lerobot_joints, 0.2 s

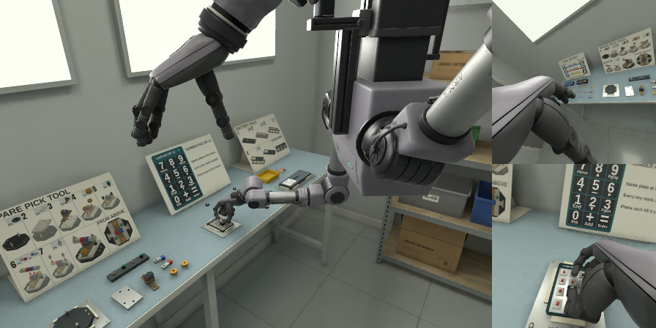R joints -8 10 98 -8 -49 66, 477 -352 30, 33 30 -90, 66 -75 -1, 10, tips 15 29 109, 22 64 110, 5 43 72, -11 40 64, -27 38 58. L joints 12 142 108 -46 52 -166, 411 317 631, 0 0 -100, -100 0 0, 96, tips 15 12 123, 26 -105 124, 5 -106 125, -16 -106 122, -40 -102 103. Torso joints 609. Base. Camera 306 742 759, 5 -92 -39, -100 -4 -3
{"right_j1.pos": -7.9, "right_j2.pos": 9.9, "right_j3.pos": 97.5, "right_j4.pos": -7.9, "right_j5.pos": -48.6, "right_j6.pos": 65.8, "right_grip.pos": 10, "right_thumb_x.pos": 14.8, "right_thumb_y.pos": 28.6, "right_thumb_z.pos": 108.5, "right_index_x.pos": 22.5, "right_index_y.pos": 64.3, "right_index_z.pos": 109.8, "right_middle_x.pos": 5.0, "right_middle_y.pos": 42.8, "right_middle_z.pos": 72.3, "right_ring_x.pos": -11.4, "right_ring_y.pos": 40.3, "right_ring_z.pos": 63.5, "right_little_x.pos": -27.1, "right_little_y.pos": 37.7, "right_little_z.pos": 58.2, "left_j1.pos": 12.4, "left_j2.pos": 142.1, "left_j3.pos": 108.3, "left_j4.pos": -45.5, "left_j5.pos": 51.6, "left_j6.pos": -165.7, "left_grip.pos": 100, "left_thumb_x.pos": 15.0, "left_thumb_y.pos": 12.0, "left_thumb_z.pos": 123.1, "left_index_x.pos": 25.9, "left_index_y.pos": -105.4, "left_index_z.pos": 124.4, "left_middle_x.pos": 5.0, "left_middle_y.pos": -106.2, "left_middle_z.pos": 125.3, "left_ring_x.pos": -16.1, "left_ring_y.pos": -106.4, "left_ring_z.pos": 121.7, "left_little_x.pos": -39.7, "left_little_y.pos": -102.0, "left_little_z.pos": 103.2, "t1.pos": 609.1, "forward.pos": 0.0, "left.pos": 0.0, "turn_left.pos": 0.0}

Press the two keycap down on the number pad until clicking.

{"right_j1.pos": -6.8, "right_j2.pos": 9.9, "right_j3.pos": 95.6, "right_j4.pos": -9.2, "right_j5.pos": -47.0, "right_j6.pos": 66.8, "right_grip.pos": 11, "right_thumb_x.pos": 15.8, "right_thumb_y.pos": 28.7, "right_thumb_z.pos": 108.5, "right_index_x.pos": 22.1, "right_index_y.pos": 64.0, "right_index_z.pos": 109.8, "right_middle_x.pos": 5.0, "right_middle_y.pos": 43.8, "right_middle_z.pos": 74.2, "right_ring_x.pos": -11.5, "right_ring_y.pos": 40.1, "right_ring_z.pos": 65.1, "right_little_x.pos": -27.4, "right_little_y.pos": 37.9, "right_little_z.pos": 58.5, "left_j1.pos": 12.4, "left_j2.pos": 142.0, "left_j3.pos": 108.3, "left_j4.pos": -45.5, "left_j5.pos": 51.6, "left_j6.pos": -165.7, "left_grip.pos": 100, "left_thumb_x.pos": 15.0, "left_thumb_y.pos": 11.9, "left_thumb_z.pos": 123.1, "left_index_x.pos": 25.9, "left_index_y.pos": -105.4, "left_index_z.pos": 124.4, "left_middle_x.pos": 5.0, "left_middle_y.pos": -106.2, "left_middle_z.pos": 125.3, "left_ring_x.pos": -16.1, "left_ring_y.pos": -106.4, "left_ring_z.pos": 121.6, "left_little_x.pos": -39.7, "left_little_y.pos": -102.0, "left_little_z.pos": 103.2, "t1.pos": 609.1, "forward.pos": 0.0, "left.pos": 0.0, "turn_left.pos": 0.0}
